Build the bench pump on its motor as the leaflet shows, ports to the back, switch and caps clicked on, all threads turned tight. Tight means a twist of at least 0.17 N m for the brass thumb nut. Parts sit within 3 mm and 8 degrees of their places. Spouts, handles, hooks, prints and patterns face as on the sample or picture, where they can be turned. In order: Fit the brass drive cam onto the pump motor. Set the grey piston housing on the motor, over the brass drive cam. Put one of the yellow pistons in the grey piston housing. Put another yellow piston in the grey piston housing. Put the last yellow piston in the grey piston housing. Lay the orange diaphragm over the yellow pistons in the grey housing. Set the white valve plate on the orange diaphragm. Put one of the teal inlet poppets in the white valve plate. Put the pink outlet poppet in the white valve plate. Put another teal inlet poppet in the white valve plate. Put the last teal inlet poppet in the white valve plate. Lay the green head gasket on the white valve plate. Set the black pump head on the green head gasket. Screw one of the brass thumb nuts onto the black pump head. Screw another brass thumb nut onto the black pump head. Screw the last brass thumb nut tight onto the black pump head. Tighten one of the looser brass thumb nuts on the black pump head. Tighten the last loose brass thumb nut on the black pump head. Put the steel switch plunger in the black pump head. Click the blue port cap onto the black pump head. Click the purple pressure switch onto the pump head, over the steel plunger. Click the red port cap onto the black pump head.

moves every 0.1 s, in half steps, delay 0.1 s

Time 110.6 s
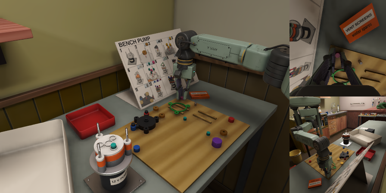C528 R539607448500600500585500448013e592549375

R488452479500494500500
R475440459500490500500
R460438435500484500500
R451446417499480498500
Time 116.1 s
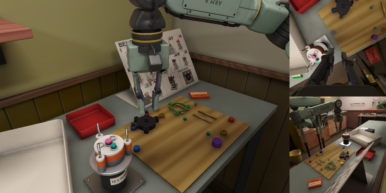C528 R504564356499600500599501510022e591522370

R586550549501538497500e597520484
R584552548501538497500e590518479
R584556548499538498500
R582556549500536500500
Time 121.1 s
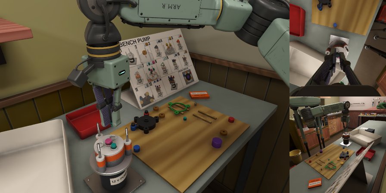C528 R477568344500600500582500442009e563518368

R500518500
R500508500
hold
hold
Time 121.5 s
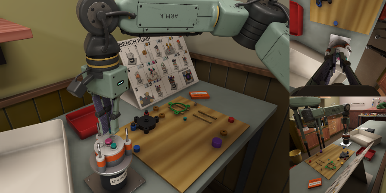C528 R476571344500600500582500442009e563520369

hold
R502506499
R502512499
R503518501
R501518502
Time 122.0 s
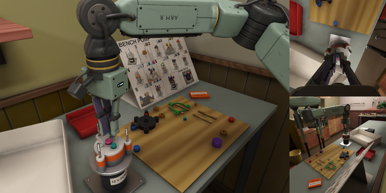C528 R477573344500600500582500442009e563520369

R500516500
R499512498
R500508500
hold
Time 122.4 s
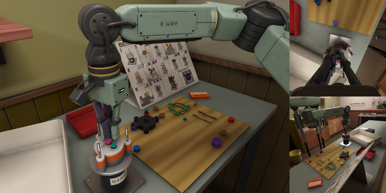C528 R477575344500600500582500442009e563521370

hold
R500502500500502500510
R500502500500502500505
hold
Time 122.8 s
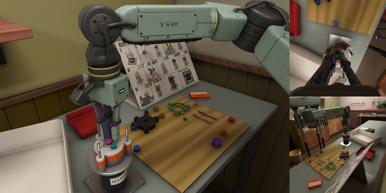C528 R477575344500600500581500442014e564521370

hold
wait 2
R498492501
R501478502
R505454506
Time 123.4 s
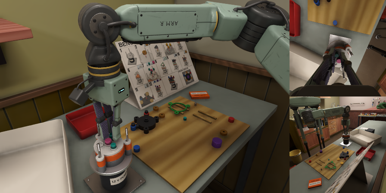C528 R477574344500600500581500442014e563521369

R515438517500502500507
R534446537500506500500
R554466556499508498500
R569494573499510498500
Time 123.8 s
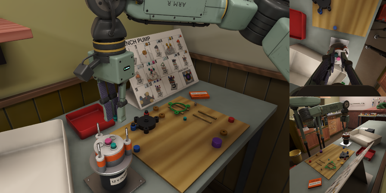C528 R483563351500600500579500439021e571517369

R575512581500510500500
R576530583500512500500
R575536581502514499500
R571542577502514499500
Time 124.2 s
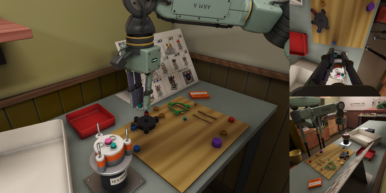C528 R499568368500600500574500432021e588522370

R571546577502514499500
R573552576499514498500
R572552574499514498500
R567554574500514500500
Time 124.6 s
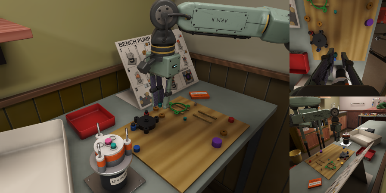C528 R513578383500600499567499426021e601528369

R570556575502514499500
R568560571502512499500
R565560569502510499500
R557558563500508500500
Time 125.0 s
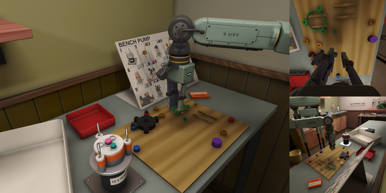C528 R527590398500600500560500420021e611535368

R549552554500508500500
R533538535
R518526518
R508514507
